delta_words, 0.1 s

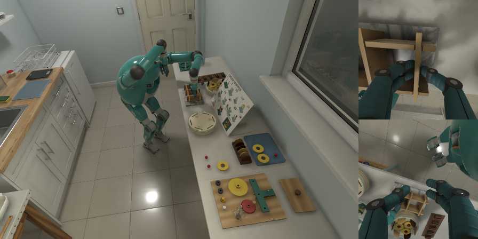R -174 828 1441, -1 100 0, -50 -1 87, 30, tips 0 -24 146, 12 23 147, -12 22 146. L 50 1039 1400, -1 100 6, 14 6 -99, 7, tips 0 11 145, 12 -13 147, -12 -13 146. Base. Camera 1110, -5 68 73, 100 7 0

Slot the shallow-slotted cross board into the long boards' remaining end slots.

R right 0 close 1i500500500m500499500 L right 3 up 28 away 1 tipnear 1 ccw 3 open 22t500515500i500487499m500487500 B500500500
